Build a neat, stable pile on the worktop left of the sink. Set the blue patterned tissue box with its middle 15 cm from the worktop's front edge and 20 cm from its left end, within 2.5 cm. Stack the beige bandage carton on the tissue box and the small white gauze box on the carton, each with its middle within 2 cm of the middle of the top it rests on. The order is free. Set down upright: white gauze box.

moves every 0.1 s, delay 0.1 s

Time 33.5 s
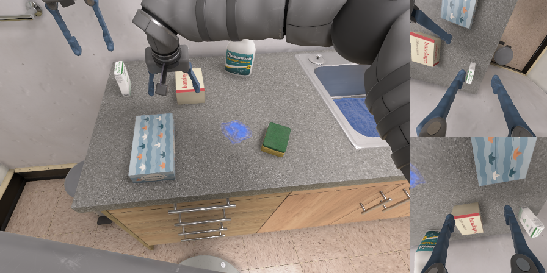C553 R479605381496594533400500490124e551531317 L427578387497599511403500476066e384519311

R520503554494500499500 L504542539505506501500
R515502542496500499500 L503537524504505501500
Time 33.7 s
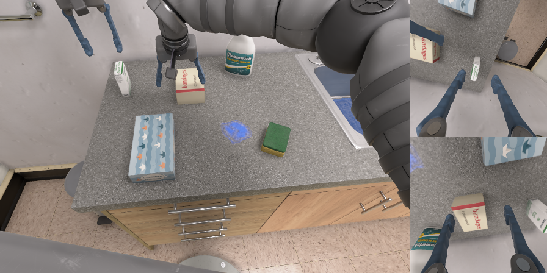C553 R483605391497596529400500490124e545536317 L428585395497599513402500479066e388523316

R510501529498500500500 L502528512
R505501516 L500516504503502500500
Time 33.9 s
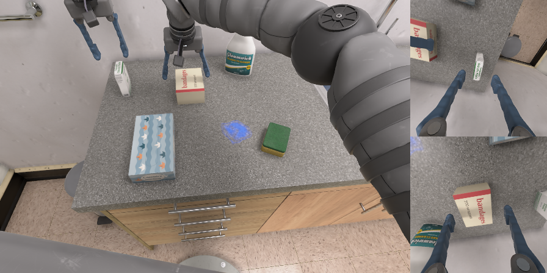C553 R486606399497597526400500490124e538540316 L429592399497599515402500482066e389525317

R502501507500500500500 L500507501
hold
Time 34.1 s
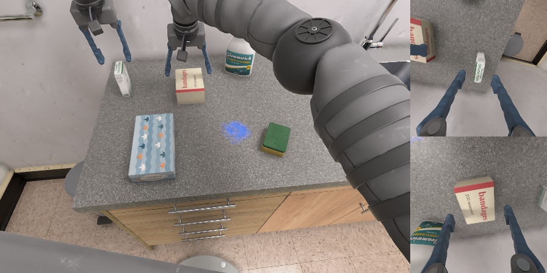C553 R487606401497597526401499490124e536541315 L429594400497599517401500483066e388526317

L500501500
R500500500
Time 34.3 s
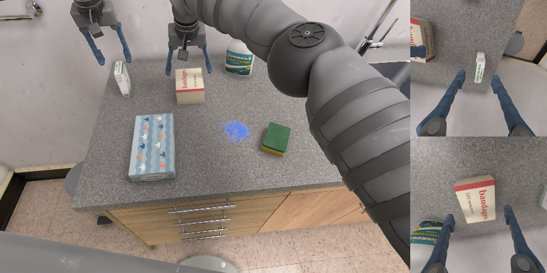C553 R487606401497597525401499490124e535541315 L429594400497598517401500484066e388526317

hold
hold
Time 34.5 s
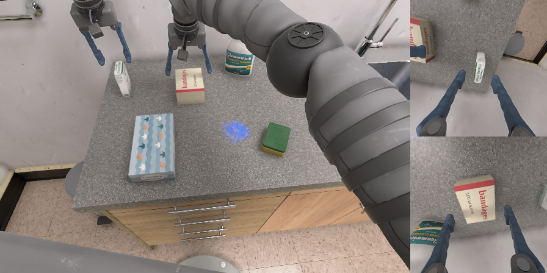C553 R487606401497597525401499490124e535541315 L429595400497598517401500484066e388527317

R500505500
R499512500
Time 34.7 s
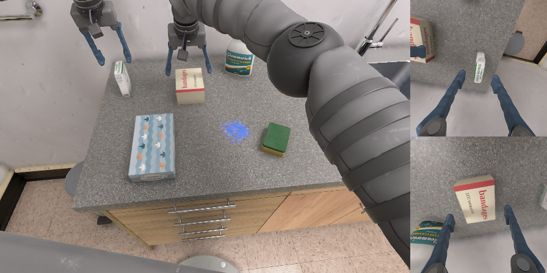C553 R487606401497597526401499490124e535541315 L429595400497598517401500484066e388527317

R499523500
R499531500
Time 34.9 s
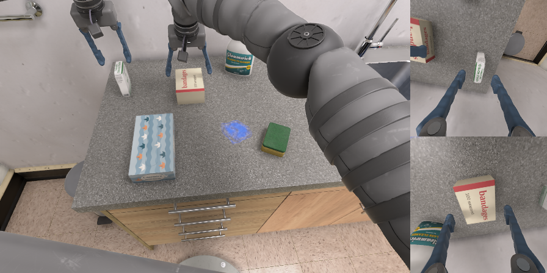C553 R487608401497597526401499490124e535543315 L429595400497598517401500484066e388527317

R500532500
R500528499
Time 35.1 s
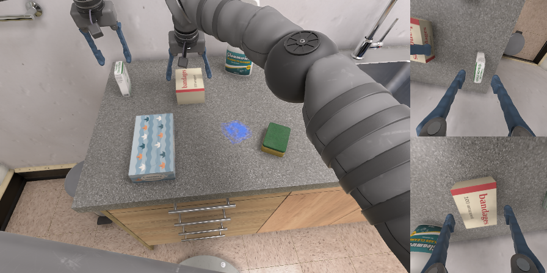C553 R486614401497597525401499490124e535547315 L429595400497598517401500484066e388527317

R500521500
R500515500
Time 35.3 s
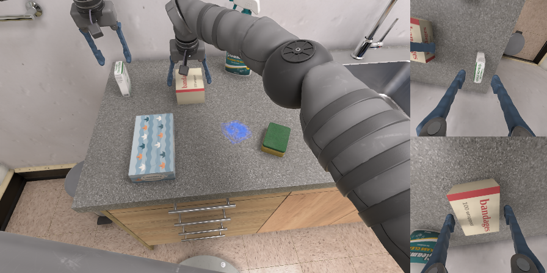C553 R486619401497597525401499490124e535549315 L429595400497598517401500484066e388527317

R500509500
R500504500
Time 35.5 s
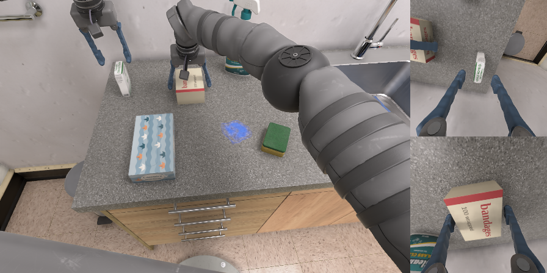C553 R486621401497597526401499490124e535550315 L429595400497598517401500484066e388527317

hold
R500500500500500500474
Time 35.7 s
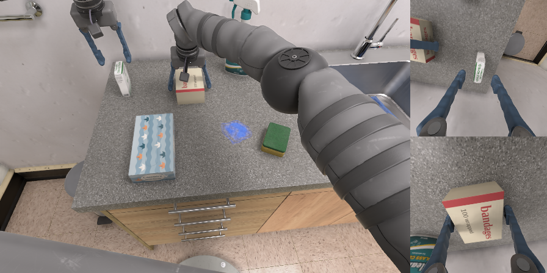C553 R487622401497597526401499490124e535550315 L429595400497598517401500484066e388527317

hold
hold
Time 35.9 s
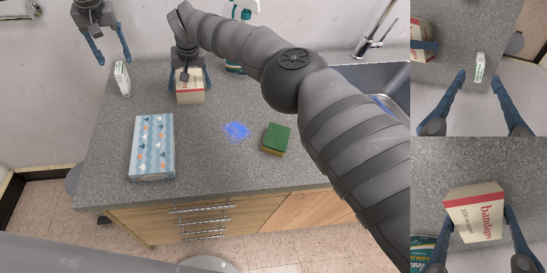C553 R486622401497597526401499490124e535550315 L429595400497598517401500484066e388527317

hold
hold
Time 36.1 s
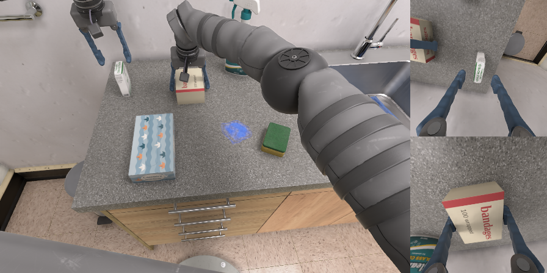C553 R486622401497597526401499490098e535550315 L429595400497598517401500484066e388527317

hold
R500499500
R500495500
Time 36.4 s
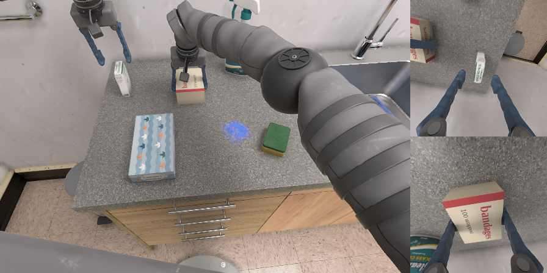C553 R486622401497597526401499490098e535550315 L429595400497598517401500484066e388527317

R500489501
R500481500
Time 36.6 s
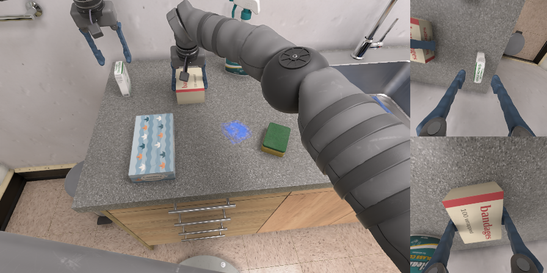C553 R486620401497597526401499490098e535549315 L429595400497598517401500484066e388527317

R500477500
R500478500
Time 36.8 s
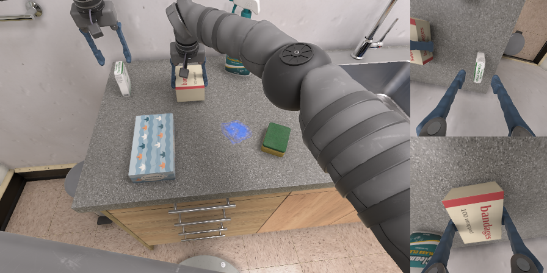C553 R486617401497597526401499490098e535547316 L429595400497598517401500484066e388527317

R500482500
hold
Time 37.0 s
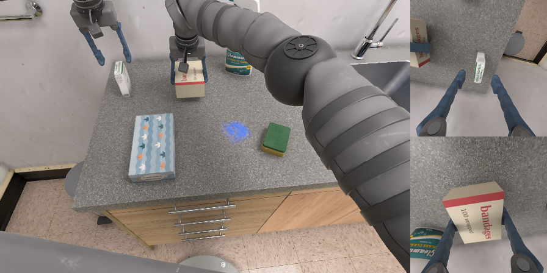C553 R486613401497597526401499490098e535545316 L429595400497598517401500484066e388527317

R500495500
hold
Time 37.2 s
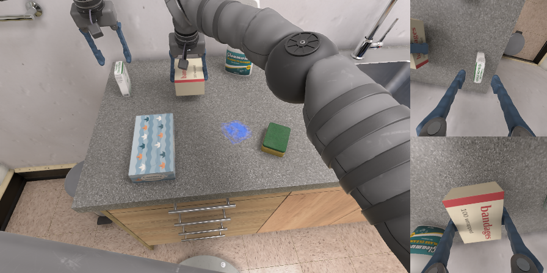C553 R486612401497597526401499490098e535544315 L429595400497598517401500484066e388527317

hold
hold
R497497493
